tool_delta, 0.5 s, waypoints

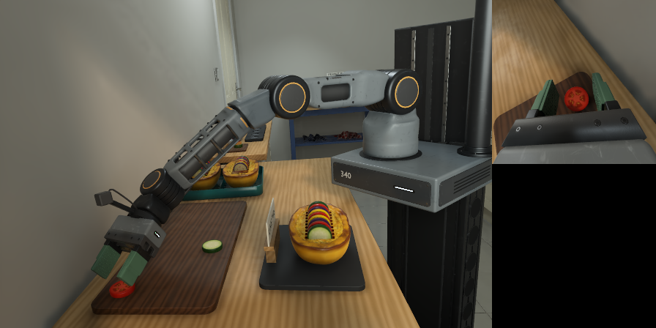R -275 345 587, -40 54 -74, -88 1 48, 58. Base. Camera 1253, -3 27 96, 100 10 0

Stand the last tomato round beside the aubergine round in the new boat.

R482500505500500500496 B500500500
